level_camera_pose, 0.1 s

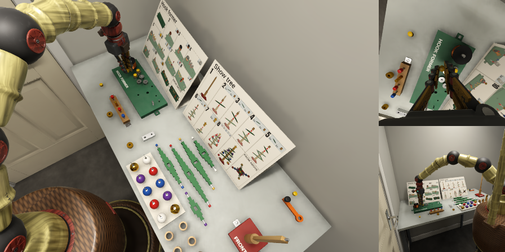R -292 791 714, -1 100 0, 50 0 87, 14. Base. Camera 877, 1 89 46, 100 -1 0
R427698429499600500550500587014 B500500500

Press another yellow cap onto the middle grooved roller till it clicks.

R438700428500600500552500585000
